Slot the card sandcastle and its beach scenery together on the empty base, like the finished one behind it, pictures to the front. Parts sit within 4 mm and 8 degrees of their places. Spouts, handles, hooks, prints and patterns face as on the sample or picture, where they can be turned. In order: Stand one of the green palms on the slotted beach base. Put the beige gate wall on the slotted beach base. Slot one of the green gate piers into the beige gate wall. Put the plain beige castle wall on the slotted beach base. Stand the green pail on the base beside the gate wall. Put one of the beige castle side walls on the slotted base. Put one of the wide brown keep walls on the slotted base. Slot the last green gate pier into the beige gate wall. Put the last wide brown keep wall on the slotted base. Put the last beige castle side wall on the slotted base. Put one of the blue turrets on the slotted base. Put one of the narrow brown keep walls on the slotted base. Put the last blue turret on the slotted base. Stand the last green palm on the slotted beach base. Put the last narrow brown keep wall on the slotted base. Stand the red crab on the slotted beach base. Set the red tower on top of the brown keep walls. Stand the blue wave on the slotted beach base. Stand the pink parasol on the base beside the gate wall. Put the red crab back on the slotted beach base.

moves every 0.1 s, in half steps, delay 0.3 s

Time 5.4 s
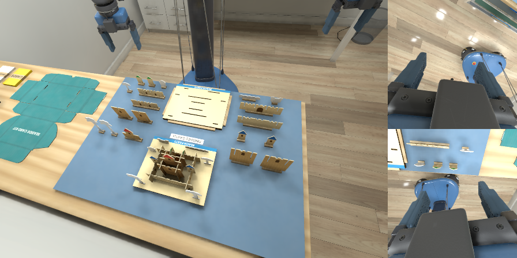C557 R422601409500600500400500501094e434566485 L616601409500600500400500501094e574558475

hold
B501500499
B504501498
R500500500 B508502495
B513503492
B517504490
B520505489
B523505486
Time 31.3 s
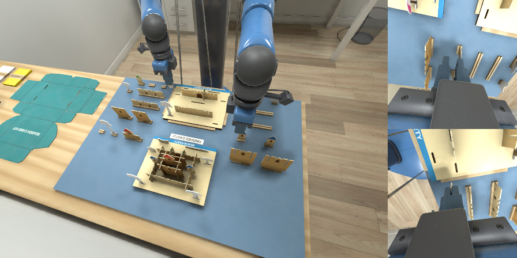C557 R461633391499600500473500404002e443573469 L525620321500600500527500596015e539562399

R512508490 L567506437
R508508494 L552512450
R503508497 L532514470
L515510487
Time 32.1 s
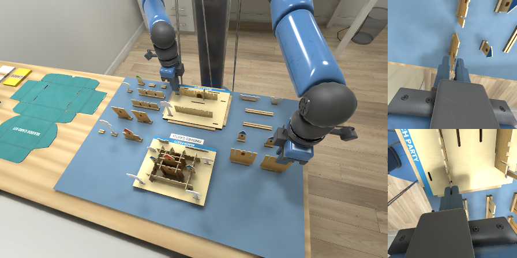C557 R465636387500600500473500404002e444573464 L547623301500600500527500596015e547549380

hold
hold
R500502503
hold
hold
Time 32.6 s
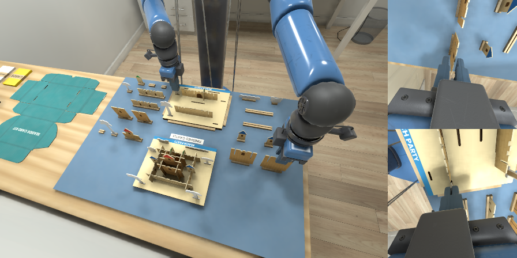C557 R465636387500600500473500404002e444573464 L546623302500600500527500596015e546549380

hold
R500502500
R499506498
R500510500
R500512500
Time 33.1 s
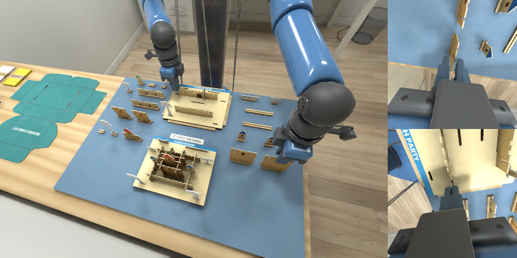C557 R465636387500600500473500404002e444573464 L546623302500600500527500596015e546549380

R500516500
R500520500
R500514500
R500508500
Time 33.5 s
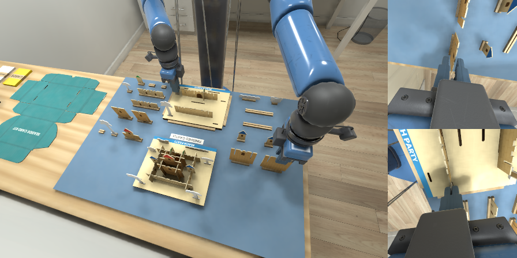C557 R465638387500600500473500404002e444573464 L546623302500600500527500596015e546549380

hold
hold
R500508500500500500510
hold
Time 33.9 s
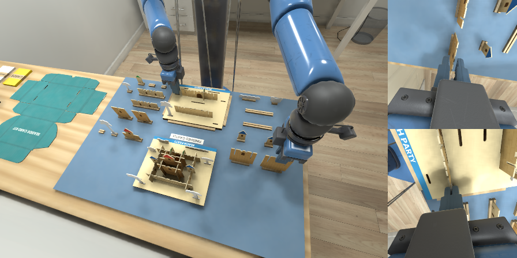C557 R465640387500600500473500404002e444572464 L546623302500600500527500596015e546549380

hold
hold
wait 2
R501492502
R501478502
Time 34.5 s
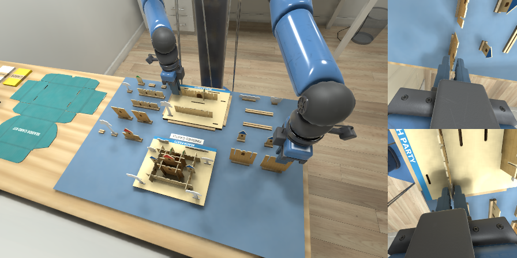C557 R465641387500600500473500404012e444573464 L546623302500600500527500596015e546549380

R498466501
R493458501
R476460502500500500503
R449470504
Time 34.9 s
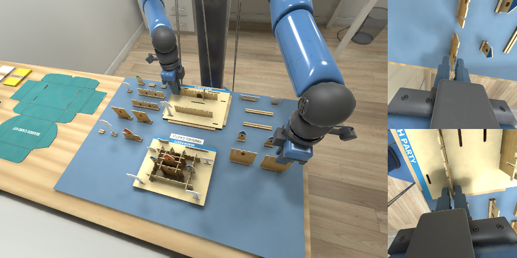C557 R465638387500600500473500404012e444573464 L546623302500600500527500596015e546549380

R424482507
R410492508
R411502507
R421512506
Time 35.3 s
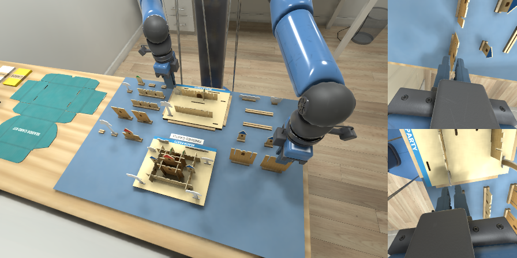C557 R457630388500600500473500404013e443573467 L546623302500600500527500596015e546549380

R441520505
R469522503
R488516502
R496506501
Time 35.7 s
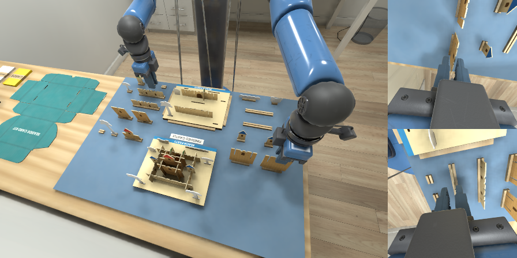C557 R440631389500600500473500404015e443573469 L546623302500600500527500596015e546549380

hold
hold
R500508500
R500520500
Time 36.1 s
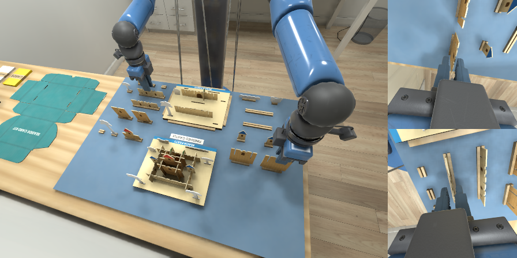C557 R436634389500600500473500404015e443573469 L546623302500600500527500596015e546549380

R500526500
R500530500
R500524500
R500516500
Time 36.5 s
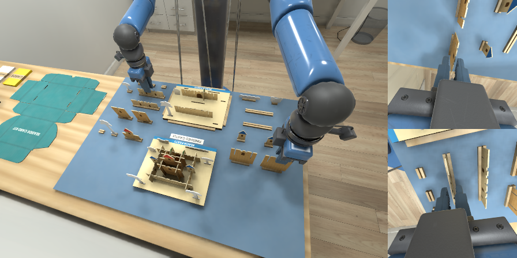C557 R436638390500600500473500404015e443573469 L546623302500600500527500596015e546549380

R500508500
hold
hold
R500500500500500500485
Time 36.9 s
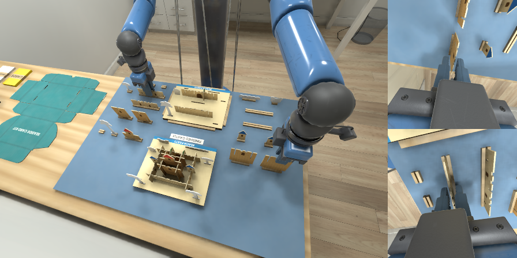C557 R436642389500600500473500404015e443573469 L546623302500600500527500596015e546549380

hold
hold
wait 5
R500496500
R500484500
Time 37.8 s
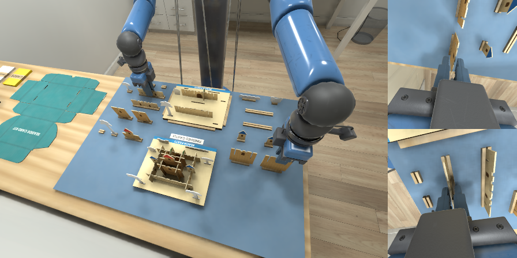C557 R436642389500600500473500404002e443573468 L546623302500600500527500596015e546549380

R504468499500498500500
R520450493500484500500
R539436488500470500500
R560440478500460500500
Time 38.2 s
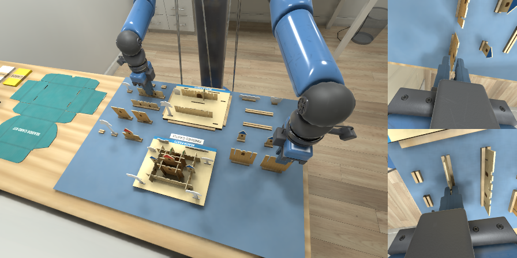C557 R436641389500600500473500404002e443573469 L546623302500600500527500596015e546549380

R578454471502452499500
R586464466502444499500
R589472466500440500500
R592482466500434500500
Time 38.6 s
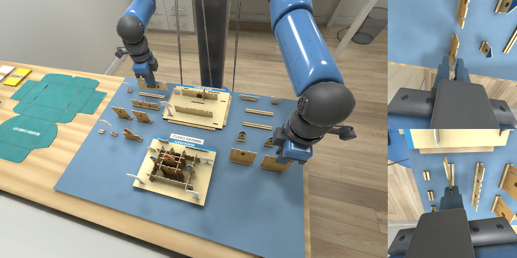C557 R446627386499600500498500400002e443573464 L546623302500600500527500596015e546549380

R592486466500432497500
R594490465500432497500
R594496465499432498500
R592502463500438500500
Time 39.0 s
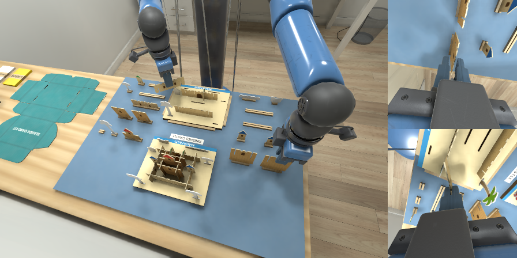C557 R464622379499600500539501408002e446572456 L546623302500600500527500596015e546549380

R589506466500444500500
R582514470499450498500
R569522476500456497500
R544524484500468497500
